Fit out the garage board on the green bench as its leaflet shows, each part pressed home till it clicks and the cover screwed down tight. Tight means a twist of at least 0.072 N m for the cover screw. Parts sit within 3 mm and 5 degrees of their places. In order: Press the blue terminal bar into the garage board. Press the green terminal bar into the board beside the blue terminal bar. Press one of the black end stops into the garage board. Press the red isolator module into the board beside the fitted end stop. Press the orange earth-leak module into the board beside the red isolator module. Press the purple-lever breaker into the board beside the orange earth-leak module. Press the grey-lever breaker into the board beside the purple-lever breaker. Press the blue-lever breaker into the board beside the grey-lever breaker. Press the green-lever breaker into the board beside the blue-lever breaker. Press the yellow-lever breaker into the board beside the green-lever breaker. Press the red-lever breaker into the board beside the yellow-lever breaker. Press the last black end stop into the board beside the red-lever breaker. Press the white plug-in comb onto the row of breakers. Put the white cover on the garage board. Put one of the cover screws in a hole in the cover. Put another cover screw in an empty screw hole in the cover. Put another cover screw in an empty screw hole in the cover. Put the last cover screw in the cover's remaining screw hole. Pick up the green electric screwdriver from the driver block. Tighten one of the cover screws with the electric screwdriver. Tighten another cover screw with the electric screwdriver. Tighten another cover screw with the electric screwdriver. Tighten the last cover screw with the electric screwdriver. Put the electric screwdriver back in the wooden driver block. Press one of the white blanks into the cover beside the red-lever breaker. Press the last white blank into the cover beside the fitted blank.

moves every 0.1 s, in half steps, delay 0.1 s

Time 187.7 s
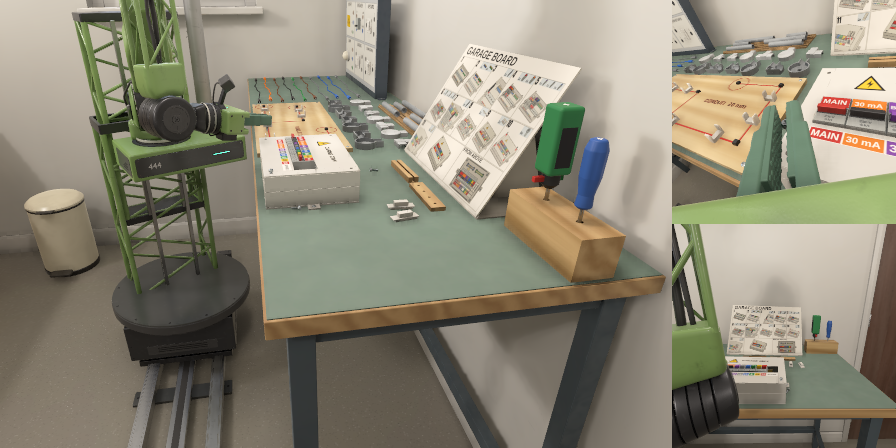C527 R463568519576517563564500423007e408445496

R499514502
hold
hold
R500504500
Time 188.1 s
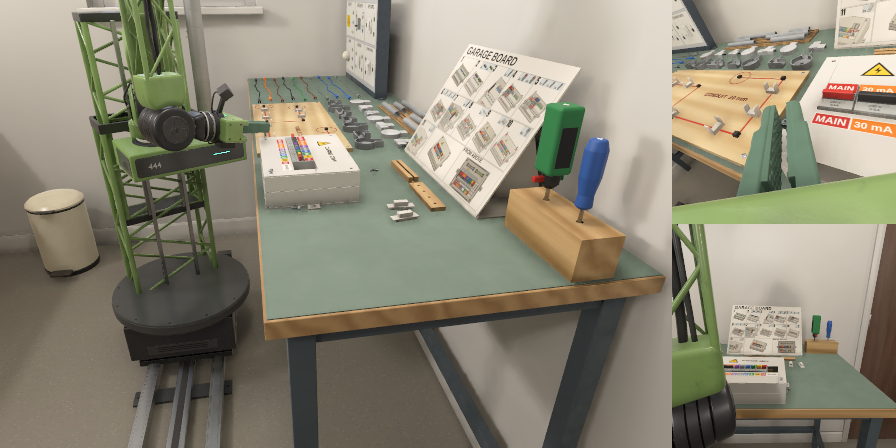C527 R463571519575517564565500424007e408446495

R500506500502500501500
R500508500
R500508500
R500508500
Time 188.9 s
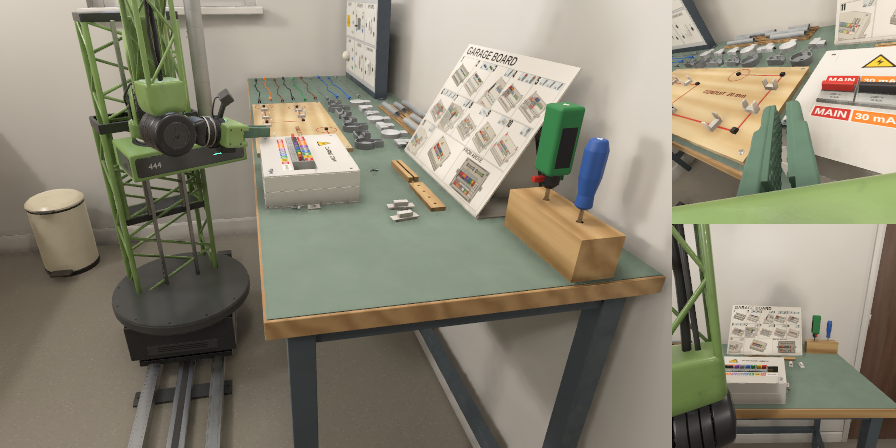C527 R463574519575517564565501424007e409448492

R500504500
R500510500500500500510
hold
hold
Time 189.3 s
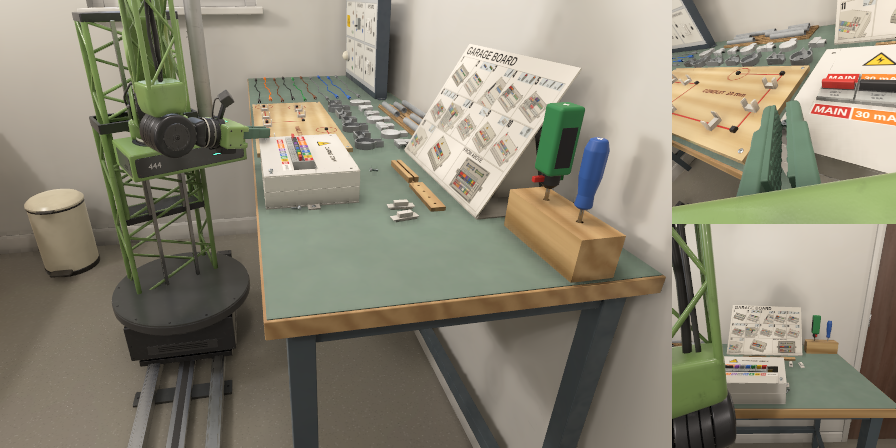C527 R463575519575517564565501424012e410450491

hold
hold
hold
R500488500
R500474500
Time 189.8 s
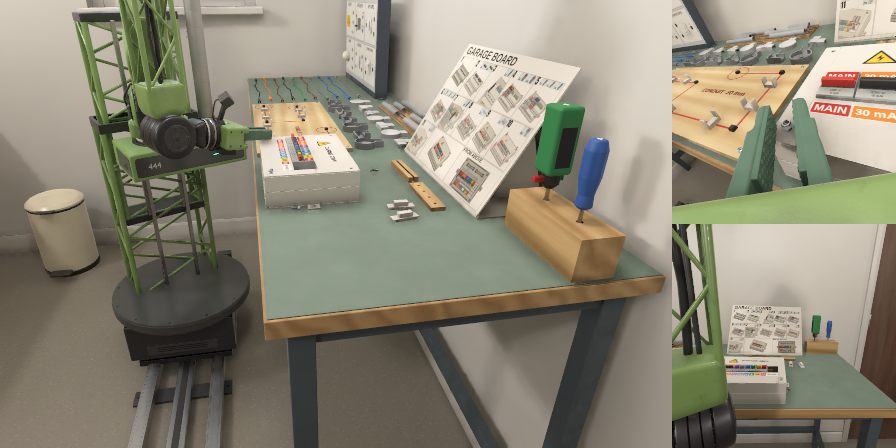C527 R463575519575517564565501424018e410449492

R499452502
R500436500
R498432499
R500442500
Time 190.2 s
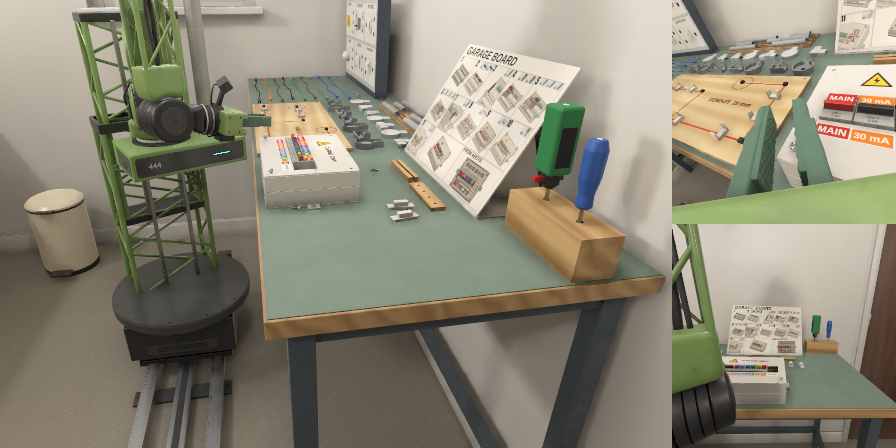C527 R463563519575517564565501424018e405438503

R500460500
R500476500
R501488498
hold
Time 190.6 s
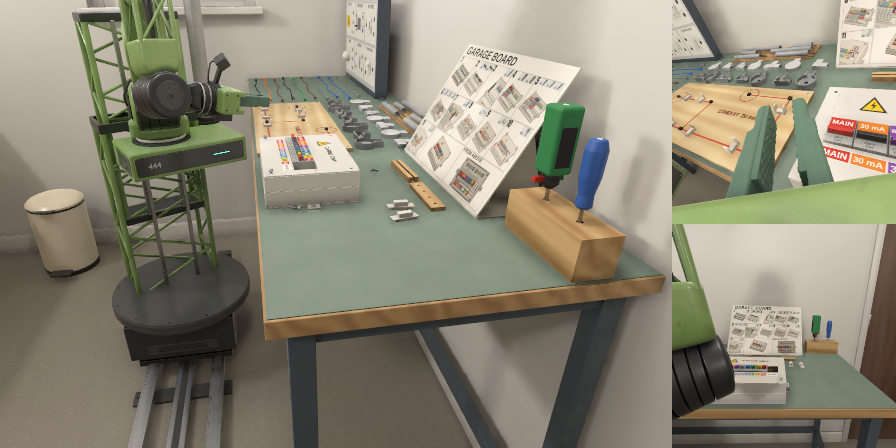C527 R462555519575517564565501424018e402434509

R500500500
hold
B501499501
B507497509
B517492524
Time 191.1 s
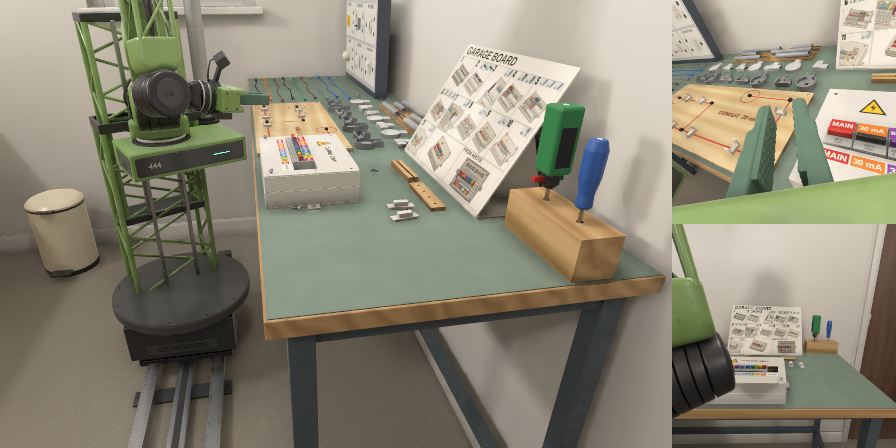C527 R463555519575517564565501424018e404434508

B529485541
B539480554
B544475562
B545471566
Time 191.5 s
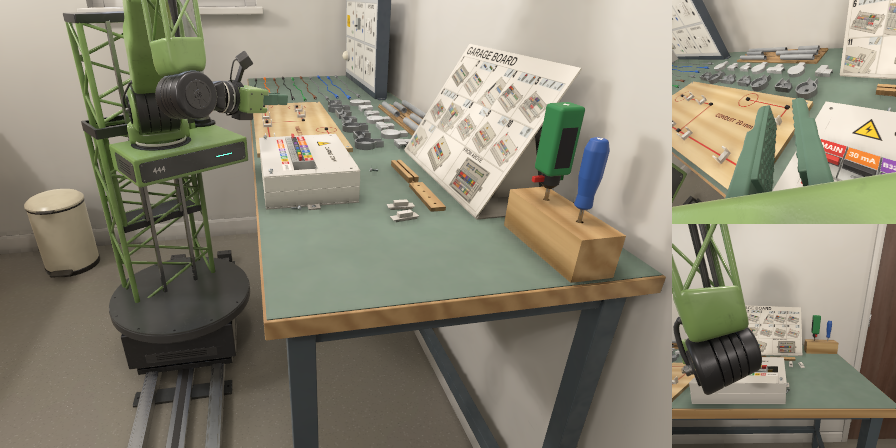C527 R477555519566517574575501433018e422434499

B543470565
B537471559
B529475549
B520482535
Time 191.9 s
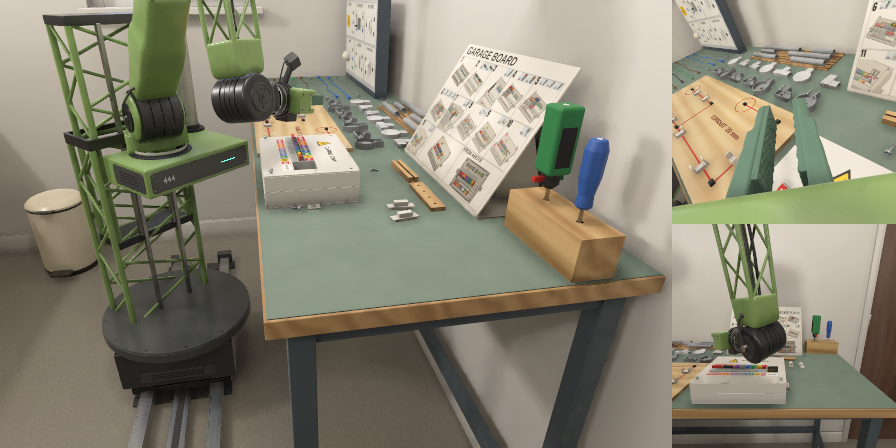C527 R494555521550517585586501449018e442434492

B509490518
hold
hold
hold
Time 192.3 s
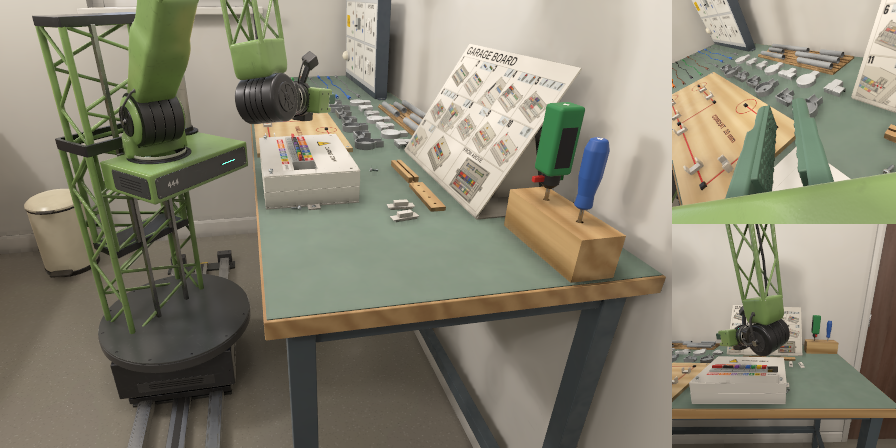C527 R497555522546517587588501453018e445434491

hold
hold
R502502501
R507508498496500499500
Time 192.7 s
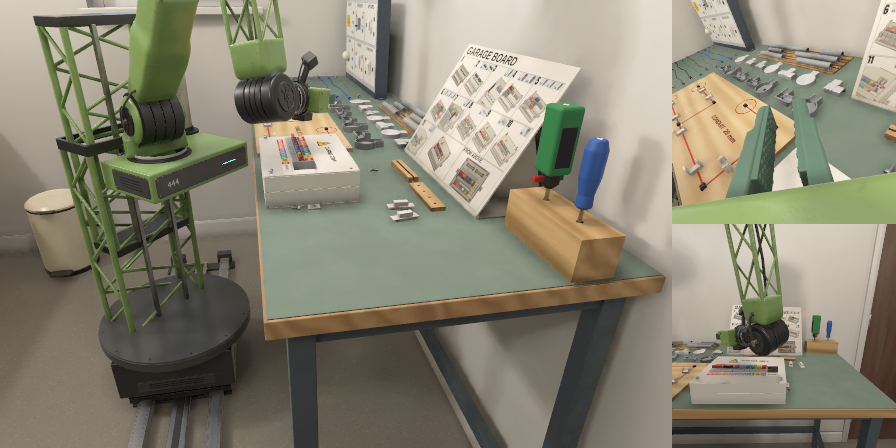C527 R497555522546517587588501453018e445434491

R515516495489498494500
R520526492474494484500
R524532492457490476500
R522534491446486472500
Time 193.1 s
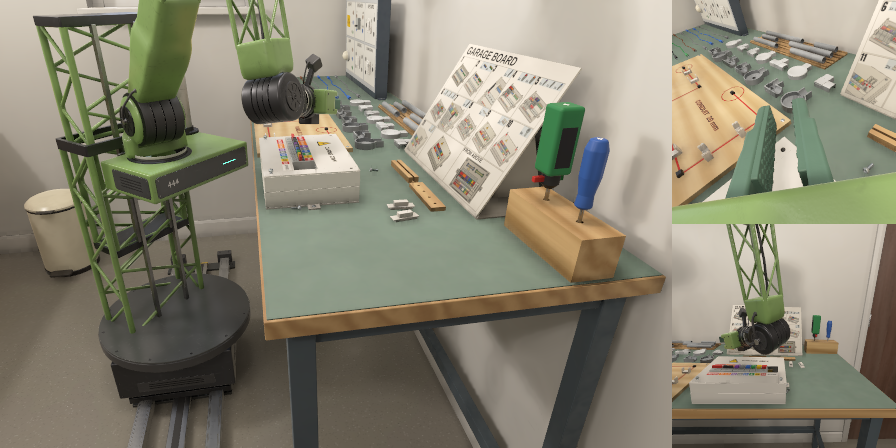C527 R501560521545528585589483458018e446433493

R523534489441480469500
R521534488439474468500
R519534488438472472500
R520532486439468474500
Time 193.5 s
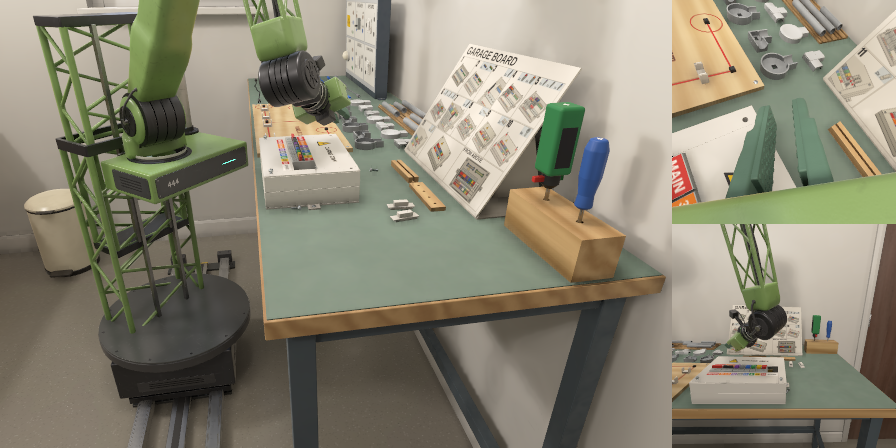C527 R506568518540554574586449491018e445428502

R519532488441464475500
R520532486444460478500
R518530485445458481500
R518530485444456484500
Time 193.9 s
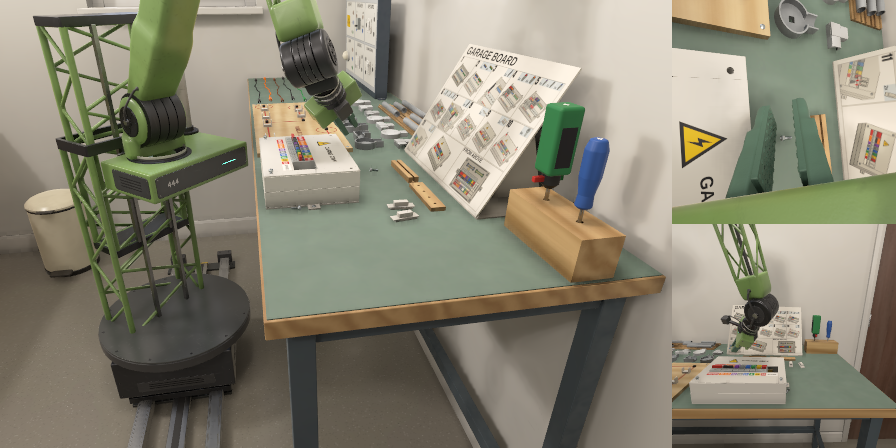C527 R510575515532576556571441539018e446425512

R516530484445452487500
R517528483448448490500
R517530481451448493500
R516528484454448499500
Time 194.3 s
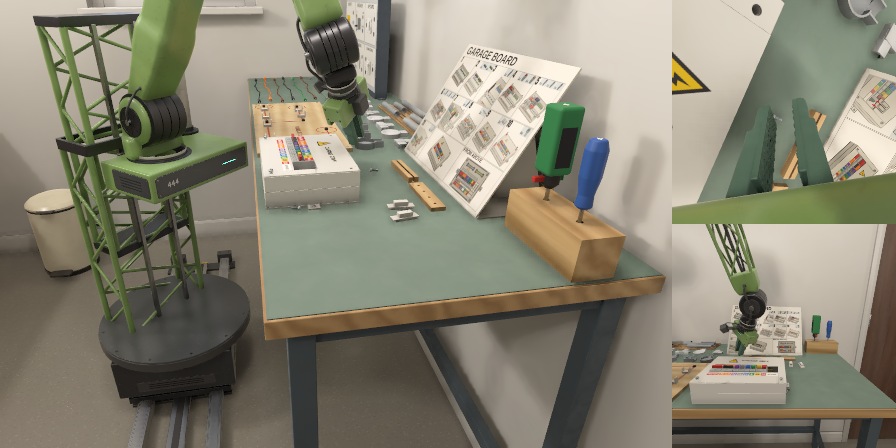C527 R514581512523590536546457578018e448424518

R514526484455448501500
R514524486461450503500
R511522487468456506500
R513524488474464508500
